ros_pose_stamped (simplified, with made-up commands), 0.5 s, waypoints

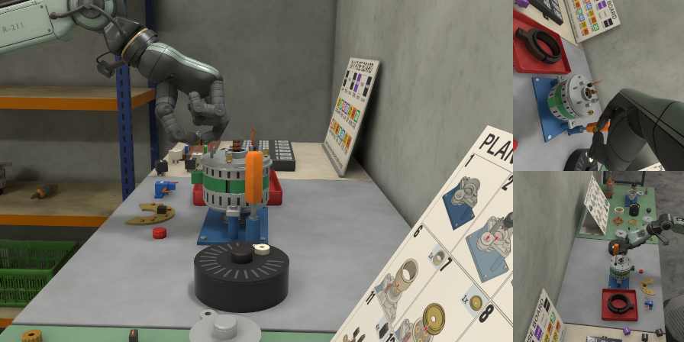R 517 -232 172, 4 -46 -89, 100 -1 5, 0, tips 22 42 129, 25 67 131, 8 53 82, -13 49 73. Base. Camera 238 -950 323, 45 86 -25, 89 -46 2
pose: {position: {x: 0.5173, y: -0.2319, z: 0.1715}, orientation: {x: 0.696, y: 0.678, z: -0.148, w: 0.184}}
gripper: {position: 0.0000}
thumb: {thumb_x: 0.0221, thumb_y: 0.0421, thumb_z: 0.1288}
index: {index_x: 0.0245, index_y: 0.0672, index_z: 0.1308}
middle: {middle_x: 0.0084, middle_y: 0.0529, middle_z: 0.0820}
ring: {ring_x: -0.0135, ring_y: 0.0494, ring_z: 0.0727}
base: {forward: 0.0000, left: 0.0000, turn_left: 0.000}

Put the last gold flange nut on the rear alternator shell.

pose: {position: {x: 0.5967, y: -0.1599, z: 0.1695}, orientation: {x: 0.695, y: 0.679, z: -0.148, w: 0.183}}
gripper: {position: 0.0009}
thumb: {thumb_x: 0.0227, thumb_y: 0.0447, thumb_z: 0.1278}
index: {index_x: 0.0249, index_y: 0.0655, index_z: 0.1295}
middle: {middle_x: 0.0084, middle_y: 0.0529, middle_z: 0.0822}
ring: {ring_x: -0.0135, ring_y: 0.0494, ring_z: 0.0729}
